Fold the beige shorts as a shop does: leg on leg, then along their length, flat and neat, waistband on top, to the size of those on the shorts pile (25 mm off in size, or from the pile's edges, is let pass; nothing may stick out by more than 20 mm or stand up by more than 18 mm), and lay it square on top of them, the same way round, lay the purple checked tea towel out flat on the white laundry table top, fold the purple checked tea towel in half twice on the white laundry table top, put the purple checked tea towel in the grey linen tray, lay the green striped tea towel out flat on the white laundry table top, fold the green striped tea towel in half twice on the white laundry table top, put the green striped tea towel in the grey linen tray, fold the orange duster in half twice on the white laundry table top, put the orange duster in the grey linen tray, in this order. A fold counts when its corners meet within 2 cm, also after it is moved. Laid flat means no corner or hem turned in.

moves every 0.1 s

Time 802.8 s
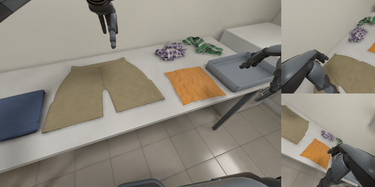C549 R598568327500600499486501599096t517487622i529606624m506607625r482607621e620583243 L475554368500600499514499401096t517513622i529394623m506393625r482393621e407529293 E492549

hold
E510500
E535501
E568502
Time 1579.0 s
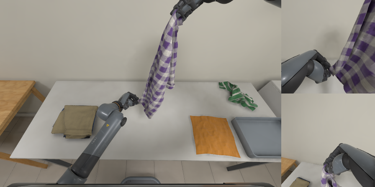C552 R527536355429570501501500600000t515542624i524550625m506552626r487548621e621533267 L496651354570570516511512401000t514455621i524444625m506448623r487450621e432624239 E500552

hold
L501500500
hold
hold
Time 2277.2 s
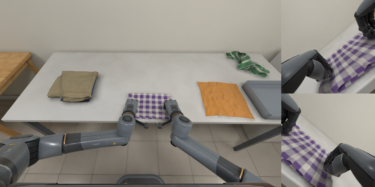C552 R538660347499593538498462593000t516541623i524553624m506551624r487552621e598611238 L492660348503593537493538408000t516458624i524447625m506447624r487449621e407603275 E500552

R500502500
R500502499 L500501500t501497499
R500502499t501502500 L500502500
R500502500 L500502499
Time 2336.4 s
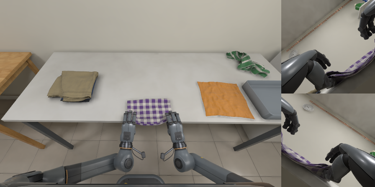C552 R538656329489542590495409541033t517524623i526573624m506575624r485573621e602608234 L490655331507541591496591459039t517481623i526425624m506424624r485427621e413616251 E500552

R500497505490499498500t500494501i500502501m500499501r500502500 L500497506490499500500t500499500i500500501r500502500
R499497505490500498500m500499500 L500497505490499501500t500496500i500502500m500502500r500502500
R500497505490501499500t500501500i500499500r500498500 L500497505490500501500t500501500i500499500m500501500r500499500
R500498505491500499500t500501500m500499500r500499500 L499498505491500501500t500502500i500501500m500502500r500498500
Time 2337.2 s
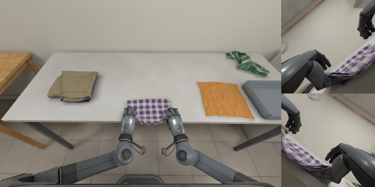C552 R538656332490562578492421561035t517521623i526572625m506573625r485573620e606604231 L490654334506562579495579439035t517479623i526427625m506427625r485427621e408614249 E500552

hold
R500500500
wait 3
Rt500502500i500498500m500499500r500495500 L500501500t500499500r500504500
R500501499t500506499i500496499m500498499r501493500 L500502499t500495500i500503500m500502500r500506500
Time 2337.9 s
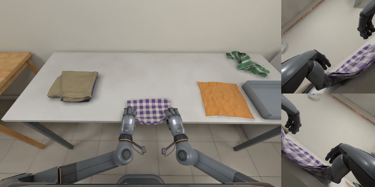C552 R538656333490562578492421561035t517521624i526572625m506573625r485573621e606604231 L490655334506561579495579439035t517479623i526427625m506427625r485428621e408614249 E500552

R500503499t500505500i500496500m500495500r500496500 L500503499t500496500i500505500m500505500r500504500
R500504498i500497499m500498499r500496500 L500503498501500500500t500496500r500505500
R500503498501500500500t500500501i500499500m500499500 L500503498t500497500i500505500m500505500
R501503498t500503500i500495500m500495500r500495500 L500504498t500497500i500505500m500505500r500505500
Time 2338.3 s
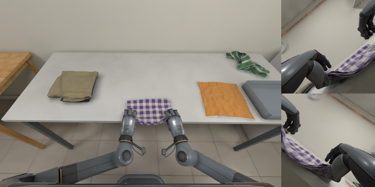C552 R538657332490561579492421561027t517525624i525568624m506570624r486566621e605605231 L490656333506561579495579440026t517474623i525432625m506432625r486434621e409615249 E500552

R501504498t500504500i500497500m500496500r500495500 L500504498t500497500m500505500r500504500
R500504498501500500500t500505500i499494500m500494500r500494500 L500503498501500499500t500494500i500505500m500505500r501506500
R500503498t500504500m500495500r500495500 L500503498t500497500i500505500m500505500
R500503498t500504500i500496500r500495500 L500503498501500500500t500497500i500505500m500505500r501506500
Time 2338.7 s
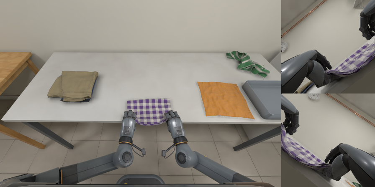C552 R538658331490560579492420560017t517530624i525563624m506564624r486560621e605605231 L490658332506560580496580440015t517470623i525438625m506438625r486440621e409615249 E500552

R500503498501500500500t500505500i500496500m500495500 L500503498t500497500i500505500m500505500
R500503498t500505500i500496500m500495500r500495500 L500502498501500500500t500496500i500505500m500505500r500505500
Rt500505500i500496500m500495500r501494500 L500502498t500496500i500505500m500505500r501506499
R500501499t500505500i500496500m500495500 Lt500496500i499505500m500505500r501506500
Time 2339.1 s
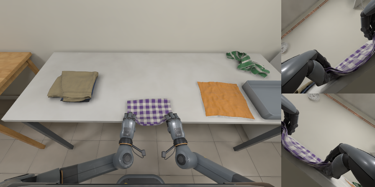C552 R538660330490559580492420559007t517535624i525558624m506558625r487555621e605605231 L490659332506559581496581441006t517466623i524444625m506444625r487446621e409615249 E500552

Rt500505500i500496500m500495500r501494500 Lt500496500i499505500m500505500r501506500
Rt500505500i500495500m500495500r500495500 Lt500495500i499506500m500506500r500505500
Rt500506500i499495500m500494500 Lt500495500i499506499m500506500
Rt500503499i499494499m500494499 Lt500493499m500505499
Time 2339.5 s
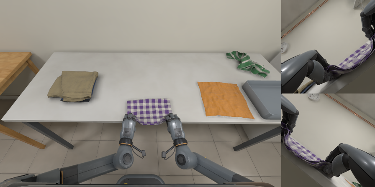C552 R538660330490559580492420559002t517536625i524556626m506554626r487549622e605605231 L490659331506559581496581441001t517466625i524448625m506449626r487452621e409615248 E500552

Ri499492499m500493499 Lt501491498i499506498m500503498
Rt500511497i500494498m500496498 Lt502483495i499510496m500506497
Rt501519495i499492497m500495497 Lt502477492i499514495m500508496
Rt502527491i499489495m500494496 Lt502477491
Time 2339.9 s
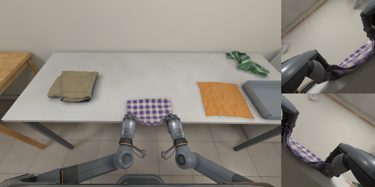C552 R538660330490559580492420559002t517535625i524553625m506553626r487548621e605605231 L490659331506559581496581441000t517465625i524448625m506449626r487453621e409615248 E500552

Rt502526491 Li499515494
Ri499487495
hold
hold
Rt502525491m500491496
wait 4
R501493501498500500500 L499493501497500500500
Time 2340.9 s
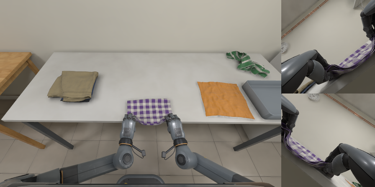C552 R538659330490560580492420559001t517537625i524554626m506554626r487548621e605605231 L490658331506559580496580441000t517465624i524448625m506449626r487453621e409615248 E500552

R501485503495500499500 L499486503494500501500
R502477506491500499500 L498478506491500501500
R501472508489500498500 L498472508488500501500
R501469510487500498500 L498470511486500501500e492495500
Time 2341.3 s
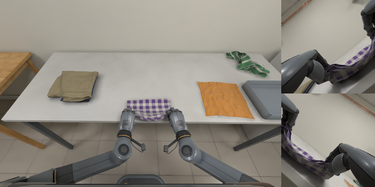C552 R539651332491569572491428568001t517537625i524554625m506554626r487548621e608602228 L490650334506569572494572431000t517465624i524448625m506450626r487453621e406613247 E500552

R501469512486500498500 L498470513486499501500e496497505
R500470514485500498500 L499470515485499501500e500499509
R500470515485500498500 L499470516485500501500e503499514
R501471515485500498500 L500471515485500501500e505499519
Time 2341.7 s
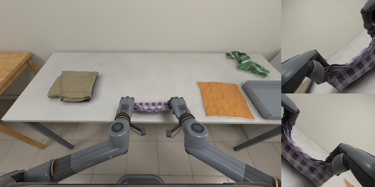C552 R539636339493585552489447584001t517537625i524554625m506554626r487548621e611599231 L489635340505585552493552415000t516465624i524448625m506450626r487453621e405612251 E500552

R500472514485501497500 L500471514485500502500e508499525
R500472514485501497500 L500471514484500502500e510498529
R500471514484500498500 L500471515484499501500e513496532
R500471513484500498500 L501471513485499501500
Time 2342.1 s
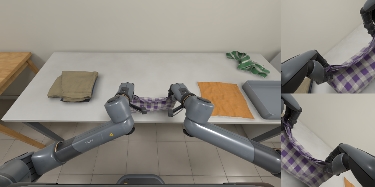C552 R539624344496595531488469594001t517537625i524554625m506554626r487548621e616591248 L489623346503595531493531405000t516465624i524448625m506450626r487453621e409611263 E500552

R499470511485500498500 L501470511485500501500
R499469506488500498500 L500470507487500501500
R499469502490500499500 L500469503490500501500
R500472500492500499500 L500471500493500500500
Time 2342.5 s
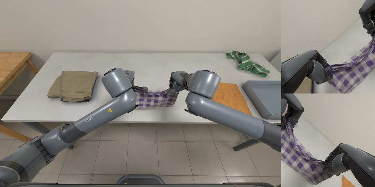C552 R539611346498599514487486598001t516537625i524554625m506554626r487548621e617583262 L489610348501599514492514401000t516465624i524448625m506450626r487453621e416609275 E500552

R500476500495500499500 L500476500495500500500
R500481500497500499500 L500482500497500501500e506493515
R500488500497501500500 L500488500498500501500e503494511
R500494501 L500493500
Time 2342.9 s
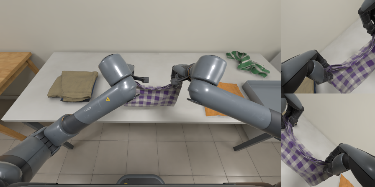C552 R539603346499600509487491599001t516537625i524553625m506554626r487548621e617579267 L489603347500600509491509401000t516465624i524448625m506450626r487453621e419606281 E500552

R500498500
hold
L500500500
hold
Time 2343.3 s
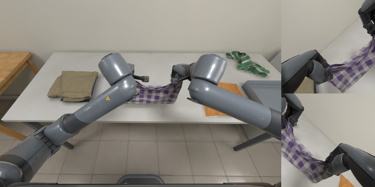C552 R539603346499600509487491599001t516537625i524553625m506554626r487548621e616579267 L489603348500600509491509401000t516465624i524448625m506450626r487453621e419606282 E500552

hold
hold
hold
hold
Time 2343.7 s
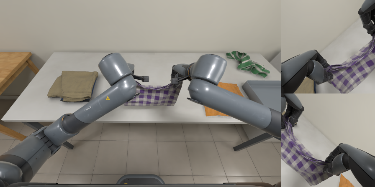C552 R539603346499600509487491599001t516537625i524553625m506554626r487548621e616579267 L489603348500600509491509401000t516465624i524448625m506450626r487453621e420606282 E500552

hold
B500500497
B500500490
B500500482
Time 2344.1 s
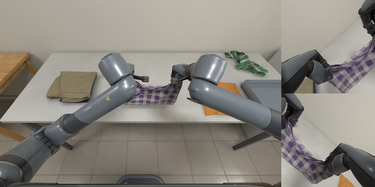C552 R539603346499600509487491599001t516537625i524553625m506554626r487548621e616579268 L489603348501600509491509401000t516465624i524448625m506450626r487453621e419606281 E500552

B500500475
L502500500 B500500469
B500500463
B500500457
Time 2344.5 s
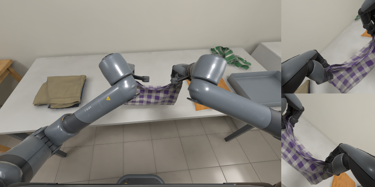C552 R539603346499600509487491599001t516537625i524553625m506554626r487548621e616579269 L489603348500600509491509401000t516465624i524448625m506450626r487453621e419606280 E500552

R501500500 B500500452
B500500446
L501499499 B500500441
B500500437
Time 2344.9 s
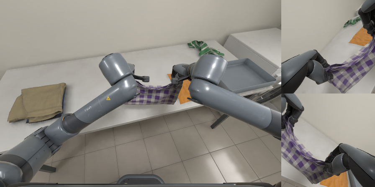C552 R540603346499600509487491599001t516537625i524553625m506554626r487548621e615579270 L490603348500600509491509401000t516465624i524448625m506449626r487453621e418606280 E500552

B500500432
R500499499 B500500428
B500500425
R501500499 L501500500 B500500422
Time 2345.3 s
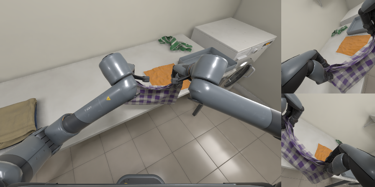C552 R540603346499600509487491599001t516537625i524553625m506554626r487548621e615579270 L490603348500600509491509401000t516465624i524448625m506449626r487453621e418606279 E500552

B500500420
B500500417
B500500416
B500500416
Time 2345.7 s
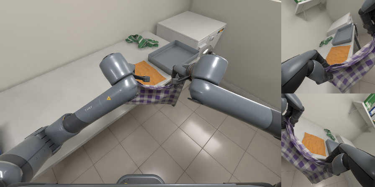C552 R540603346499600509487491599001t516537625i524553625m506554626r487548621e615579270 L490603348500600509491509401000t516465624i524448625m506449626r487453621e418606279 E500552

B500500417
B500500417
B500500418
B500500419
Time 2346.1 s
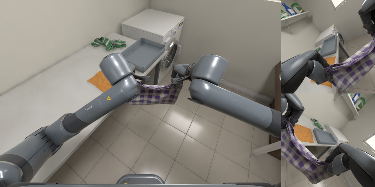C552 R540603346499600509487491599001t516537625i524553625m506554626r487548621e615579270 L490603348500600509491509401000t516465624i524449625m506449626r487453621e418606279 E500552

B500500421
B500500424
B500500427
B500500432
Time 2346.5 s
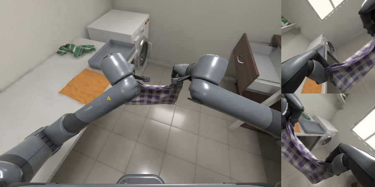C552 R540603346499600509487491599001t516537625i524553625m506554626r487548621e615579270 L490603348500600509491509401000t516465624i524449625m506449626r487453621e418606280 E500552

B500500436
R499499500 B500500442
B500500446
B500500452
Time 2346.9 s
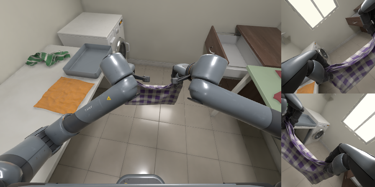C552 R540603346499600509487491599001t516537625i524553625m506554626r487548621e617579267 L490603348500600509491509401000t516465624i524449625m506449626r487453621e420606282 E500552

L498499499 B500500457
B500500463
R499500500 L499500500 B500500470
B500500477
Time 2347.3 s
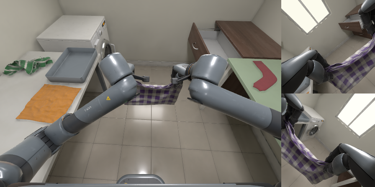C552 R539603346499600509487491599001t515537625i524553625m506554626r487548621e616579268 L489603348500600509492509401000t516465624i524449625m506449626r487453621e419606281 E500552

L499500500 B500500483
R498500500 B500500490
hold
B503500500
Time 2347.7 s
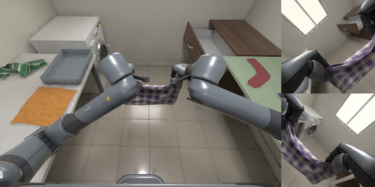C552 R539603346499600509487491599001t515537625i524553625m506554626r487548621e616579267 L489603348500600509491509401000t516465624i524449625m506449626r487453621e420606282 E500552

R500499500 L499500500 B508500501
B514500501
B519500501
L500501502499500500500 B524500500
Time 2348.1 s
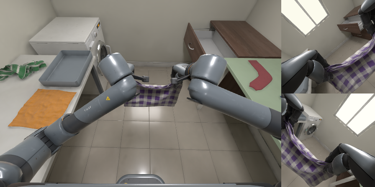C552 R539603346499600509487491599001t515537625i524553625m506554626r487548621e616579266 L489603348500600509492509401000t516465624i524449625m506449626r487453621e420606281 E500552

B529500500
B535500501
B539500501
B543500501
